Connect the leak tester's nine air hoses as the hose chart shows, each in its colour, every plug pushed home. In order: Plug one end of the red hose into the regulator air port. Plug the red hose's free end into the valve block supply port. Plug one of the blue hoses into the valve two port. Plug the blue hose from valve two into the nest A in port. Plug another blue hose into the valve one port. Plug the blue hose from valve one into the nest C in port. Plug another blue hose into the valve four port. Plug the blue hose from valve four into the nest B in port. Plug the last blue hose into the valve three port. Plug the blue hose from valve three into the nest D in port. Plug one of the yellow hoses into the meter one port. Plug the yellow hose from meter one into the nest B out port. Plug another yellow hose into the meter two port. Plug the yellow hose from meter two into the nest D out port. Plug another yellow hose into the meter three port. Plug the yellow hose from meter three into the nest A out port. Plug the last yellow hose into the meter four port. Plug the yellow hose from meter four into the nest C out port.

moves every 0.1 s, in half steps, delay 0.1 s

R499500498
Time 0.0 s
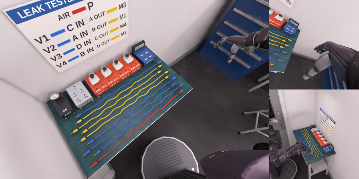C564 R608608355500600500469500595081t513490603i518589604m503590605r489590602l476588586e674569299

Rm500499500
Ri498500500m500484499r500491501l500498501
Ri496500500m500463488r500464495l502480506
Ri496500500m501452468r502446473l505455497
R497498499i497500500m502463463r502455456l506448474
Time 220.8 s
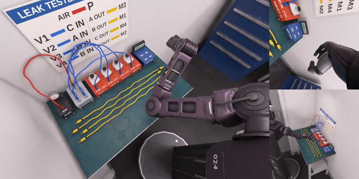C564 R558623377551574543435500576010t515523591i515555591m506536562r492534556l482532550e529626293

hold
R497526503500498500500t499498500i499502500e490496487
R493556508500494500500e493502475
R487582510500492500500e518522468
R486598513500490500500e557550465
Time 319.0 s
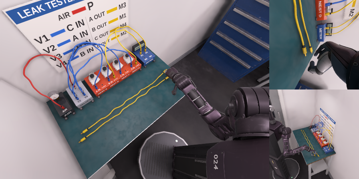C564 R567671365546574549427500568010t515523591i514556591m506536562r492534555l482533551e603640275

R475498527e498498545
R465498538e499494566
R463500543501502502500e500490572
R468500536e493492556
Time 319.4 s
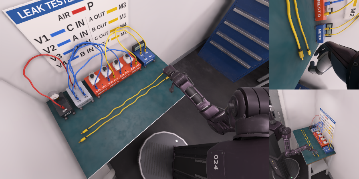C564 R562671371546574549427500568010t515523591i514556591m506536562r492534555l482533551e603639286

R475498527500500500500
R483498512
R493498503
hold
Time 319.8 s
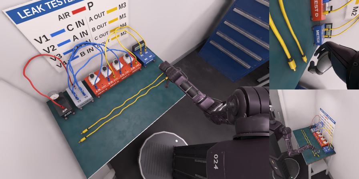C564 R558671377546574549427500569010t515523591i514556591m506536562r492534555l482533551e601638291

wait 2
R497500499
R498502501
R502520504
R505538506500498500500
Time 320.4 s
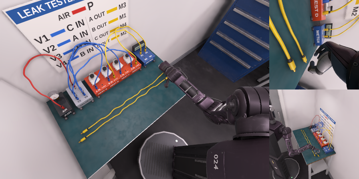C564 R558671377546574549427500569010t515523591i514556591m506536562r492534555l482533551e601638291

R504546505
R501542502
R499526498
R499510498
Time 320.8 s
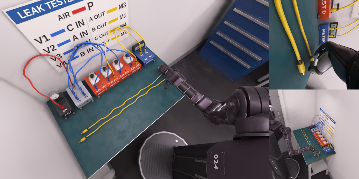C564 R559679378545574549427500568010t515523591i514556591m506536562r492534555l482533551e599639291

hold
Rt501500500
Rt501504500i501496501
R500502500
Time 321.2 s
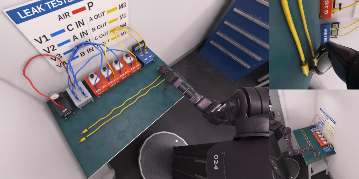C564 R559681378545574549427500568010t514524590i514556591m506536562r492534555l482533551e599639291

R500504500i501496500
Ri500495500
Rt500502500i500495500
hold
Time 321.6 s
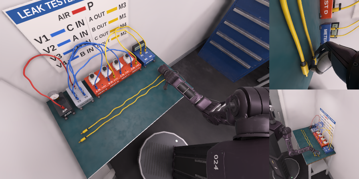C564 R559680378545574549427499568004t514527590i515551592m506536562r492534555l482533551e599639291

Rt500498500i500499500
Rt501506496i501492495m500500499r500500499l500500498
Rt502515491i503485490m500500498r500500497
Rt503521487i504480486m500500497
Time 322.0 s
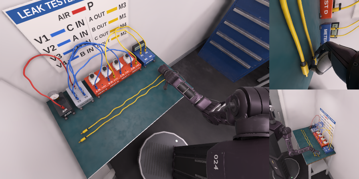C564 R559681378545574549427500568003t514528589i515550590m506536561r492533555l482533550e599639291

Rt503519488i504481488l501500498
Rt503520488i504480487m500500497r500500498
Rr500500498l501500498
Rt503520487m500500497r500500498l500500498
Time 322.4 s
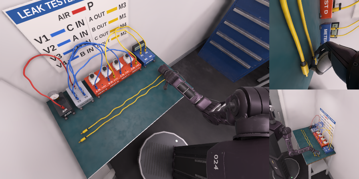C564 R559681378545574549427499568002t514529590i515550591m506536558r492533552l482533547e599639291

Rr500500498
Rm500500498r500500498l501498500
hold
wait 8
R501476497
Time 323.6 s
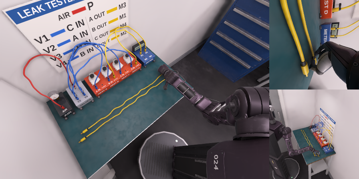C564 R559681378545574549427499568002t514529590i515550591m506536555r492533550l483531546e599639291

R499450498500504500500
R493438503498514505500
R488444503495526509500
R486454502494534511500
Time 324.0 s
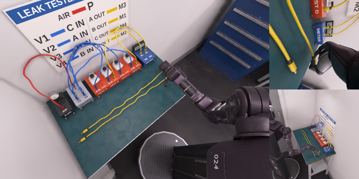C564 R558670379547577543434498575002t514529590i515549592m506536555r492533550l483531546e597639292

R486462502494536511500
R486468504493536510500
R487470506496536511500
R487472506497534512500e432506509
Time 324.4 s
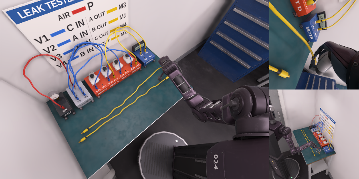C564 R555663379549583527455497589002t514529590i515549592m506536555r492533550l483531546e584641295

R486474504496534515500e422504503
R485478505497532517500e427498505
R485480505499532518500e434494506
R485482507500530520500e437494502
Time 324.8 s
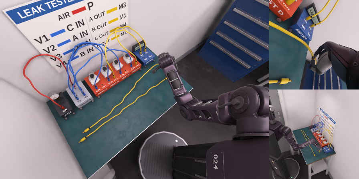C564 R553659380544588515476495597002t514529590i515549592m506536555r492533550l483531546e573642295

R485484505502530519500e436492500
R485484505503528521500e433488498
R485486507504528523500e433484493
R485488507505528524500e433482493
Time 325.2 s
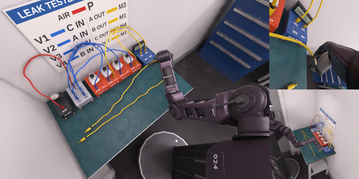C564 R549656382531595507501492600002t514529590i515549592m506536555r492533550l483531546e555639295

R485488505507526525500e437480492
R485490505507524525500e439480491
R485492505509524524500e443476491
R485494505509524524500e457480493
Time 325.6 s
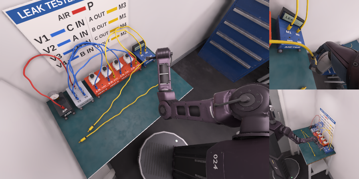C564 R546654383516598508519489598002t514529590i515549592m506536555r492533550l483531546e545636294

R485494505510524526500
R485494505510524526500
R486496504510524526500
R485496505511522528500
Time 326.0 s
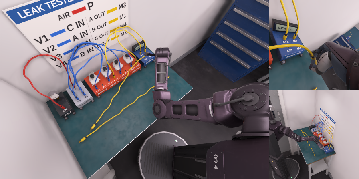C564 R542653385498599513538488592002t514529590i515549592m506536555r492533550l483531546e538632292

R485498505511522528500
R485498505512522527500e493498494
R485500505512520527500e497500493
R485500505513520529500e492498493
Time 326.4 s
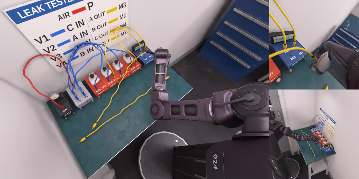C564 R538653387481596523554491584000t514530589i515549591m506536555r492533550l483531546e535631291

R485502505513520529500
R483502506513516529500
R484504507516514530500
R484508509519514531500
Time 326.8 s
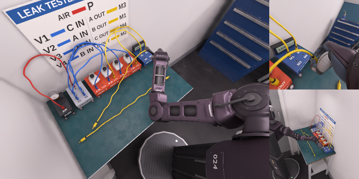C564 R534653389465587535566496575000t514530589i515549591m506536555r492533550l483531546e533630289

R484512509520512530500e513512485
R484516509523508527500e534524487
R487518510525504526500e545528488
R488522512526500528500e547528492
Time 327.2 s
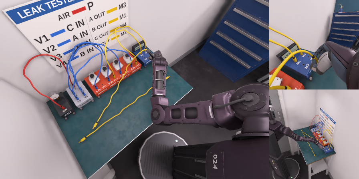C564 R530656392452572551572499570000t513530589i515549591m506536555r492533550l483531546e535632286

R487520510525500526500e544524495
R489516509521500521500e535518499
R492512506516500515500e522510501
R496506502509500509500
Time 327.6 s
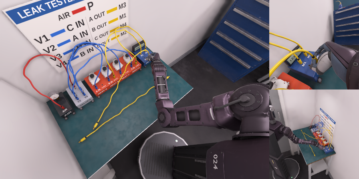C564 R527659395441553561572500570000t513530589i515549591m506536555r492533550l483531546e544637284

R499502498
hold
hold
hold
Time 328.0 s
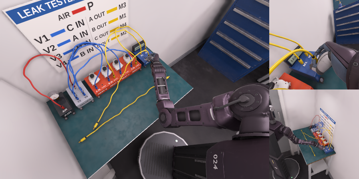C564 R527660395440550562572500570000t513530589i515549591m506536555r492533550l483531546e545638284

hold
hold
R502498499
R504498498
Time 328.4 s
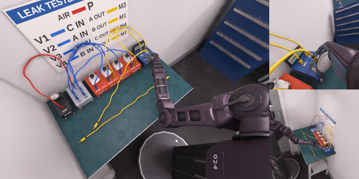C564 R527660395440550562572500570000t513530589i515549591m506536555r492533550l483531546e545638284

hold
hold
hold
hold
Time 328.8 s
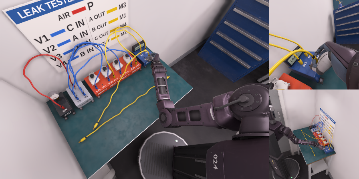C564 R527660395440550562572500570000t513530589i515549591m506536555r492533550l483531546e546638284

hold
hold
hold
R499498498
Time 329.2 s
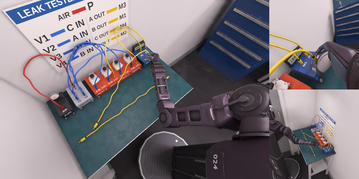C564 R527660395440550562572500570000t513530589i515549591m506536555r492533550l483531546e546638284

hold
hold
hold
hold
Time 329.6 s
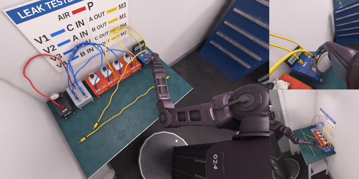C564 R527660395440550562572500570000t513530589i515549591m506536555r492533550l483531546e546638284

hold
hold
hold
hold
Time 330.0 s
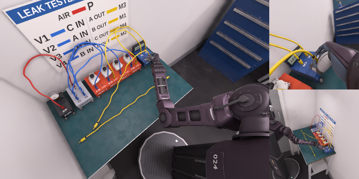C564 R527660395440550562572500570000t513530589i515549591m506536555r492533550l483531546e546638284

hold
hold
hold
hold
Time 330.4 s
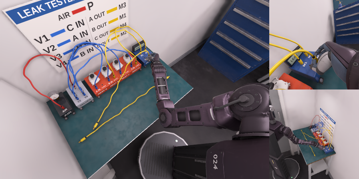C564 R527660395440550562572500570000t512530589i515549591m506536555r492533550l483531546e546638284

hold
hold
hold
hold
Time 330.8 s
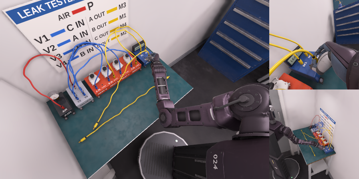C564 R527660395440550562572500570000t512530589i515549591m506536555r492533550l483531546e546638284

hold
hold
hold
hold
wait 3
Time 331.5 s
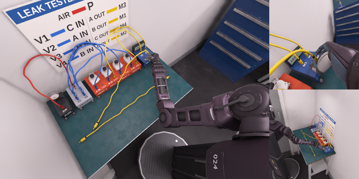C564 R527660395440550562572500570000t512530589i515549591m506536555r492533550l483531546e546638284

hold
hold
hold
hold
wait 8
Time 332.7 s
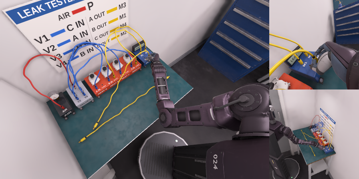C564 R527660395440550562572500570000t512531588i515549591m506536555r492533550l483531546e546638284

hold
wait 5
R492500506499500503500
R482502513497500508500
R478504519495500509500
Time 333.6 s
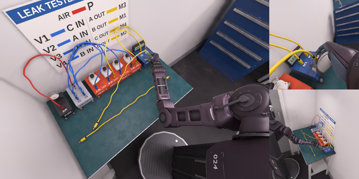C564 R526660396439550562572502570000t512531588i515549591m506536555r492533550l483531546e544637286

R478504519495500509500
R477502517497500508500
R481502515497500508500
R488504508
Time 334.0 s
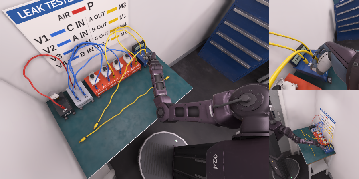C564 R521661400436547560571508569000t512531588i515549591m506536555r492533550l483531546e542635291

R496506502
R499510498
R501512497
R501510497
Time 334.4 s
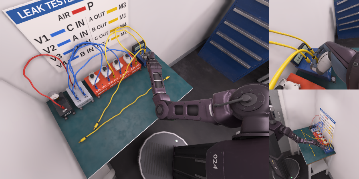C564 R520663401435547560571510569000t512531588i515549591m506536555r492533550l483531546e541634292

hold
hold
hold
R500510496504500494500
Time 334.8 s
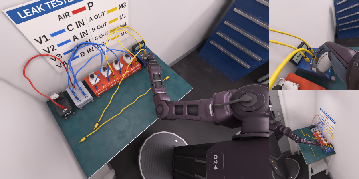C564 R520664401435547560571509569000t513530588i515549591m506536555r492533550l483531546e542634292

R502516495510500489500
R501516493509500491500
R500510496505500496500i503488492l500499501
R499510498l499499502
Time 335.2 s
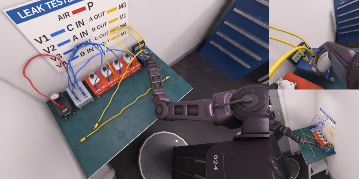C564 R520665401438547563572502570000t514530588i515549591m506536555r492533550l483531546e540634291

hold
Ri503486493
R499508498l501500500
Rt502513493i502489495
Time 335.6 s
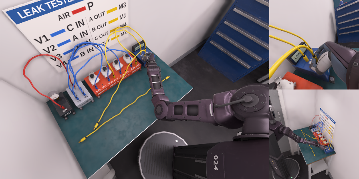C564 R520665401438547563572501569000t515531588i515550591m506536555r492533549l482530548e540634291

Rt501505498i501496499l501500500
Rt500499500i500501500l499500500
R499506498t500497500i500503500
hold
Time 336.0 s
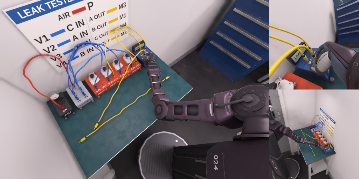C564 R520665401438547563572501569001t515531588i515551592m506536555r492533549l482530547e540634291

hold
Rt500499500
hold
R499500498
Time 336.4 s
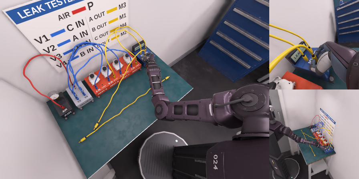C564 R520666401438547563572501570004t515528588i515553591m506536555r492533549l481530547e540634291

Rl501500501
hold
R499498498
R499496498500500500500
R499492498496500495500
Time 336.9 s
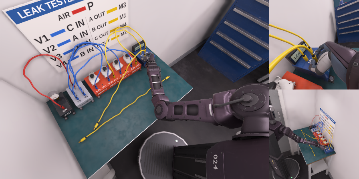C564 R520666401438547563572501570005t515527588i515553591m506536555r492533549l482530548e540634291

R501486497494500492500
R503482497490500487500
R505482496487500486500t500499501m500500503r500500502l500501500
R505484496490500487500t500498501m500500504
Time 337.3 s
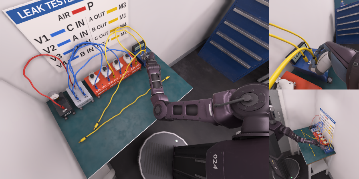C564 R521663400442555560572500570005t515527588i515553591m506536555r492533549l482530548e539633291

R503488497493500490500t500498502m500500505r500501504l500502501
R501494497496500495500m499500504l500502502
Rr500501503l501501502
Rm500500502r500500502
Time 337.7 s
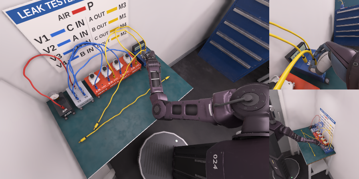C564 R521662400445561557572500569007t515525590i515553591m505536561r492534553l481532549e537632291

R502498499499500498500l501500501
Rr500500501l500501500
Rr500500501
R499498498t500505500i500495500
hold
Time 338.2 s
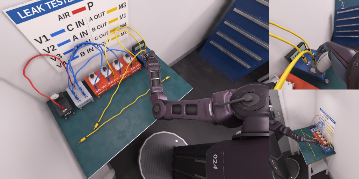C564 R521662400446562556572500570007t515525590i515553591m506536562r492534555l482533550e537632291

Rt500504500
Rt500502500i501495500
Rt500497500i501495500
Ri500497500
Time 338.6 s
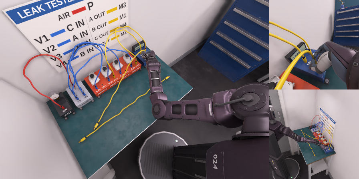C564 R521662400446562556572500569000t515529590i515548592m506536562r492534555l482533550e537632291

Rt500502499i500497499r500500499
Rt500505498i500497498m500500498r500500497l500500498
Rt500504499m500500497
R499502498501498502500t500503499
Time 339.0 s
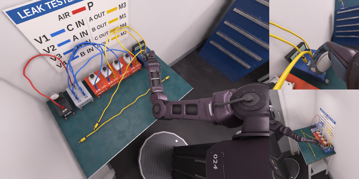C564 R521662400446562556572500569000t515528590i515546592m506536562r492534554l482533550e537632291

R498506501m500500498r500500498l501500498
R498510501m500500498
R498514501t500503499l500501498
R499516498
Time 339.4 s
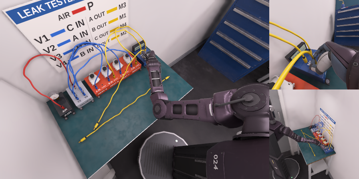C564 R521662400444561557571500570000t515529590i516546591m506536558r492534551l482533547e538632292

R499518498
R499520498t500504499m500501499r500501499
R498520496
R498520496m500501499
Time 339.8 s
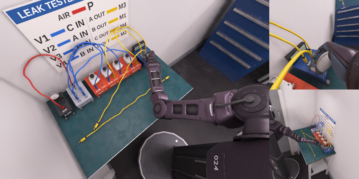C564 R521663401444560557571499570000t516529590i516546591m506537557r492534551l482534546e538632293

Rm500500499l500500499
Rr499500499
hold
hold
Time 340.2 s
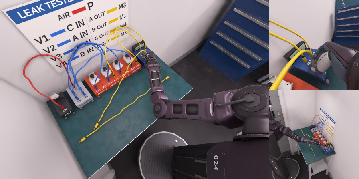C564 R521664401445561557571500570000t516529590i516546591m506537556r492535550l482534545e538632293

hold
R497508497
R499504494t499502500i500499500m500500501r500500501l501500501
R513496481t499498501i499505501m500500502r500500503l500500502
R530488464t499495501i499508501m500498504r500500504l500500503
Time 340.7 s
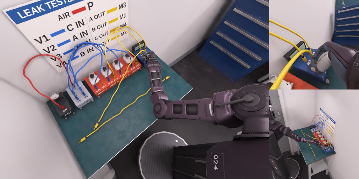C564 R522664399445562556571500570001t515529590i516547591m506537557r491535551l482534546e539633291

R545470449t499494500i499509500r500500502l500500503e547532450
R555458437m499500504r500500502e575540448
R560456433t500498500i500502500r500500502e594540450
R560460433e605536454
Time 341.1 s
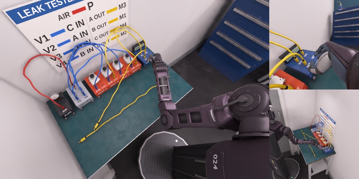C564 R531657389445562556571500570010t514523590i515555591m505536561r491535553l482534548e547639283

R557464432l500500501e609526459
R555468433r500499501e610516463
R547476443e596508469
R535484457l501499500e571502478
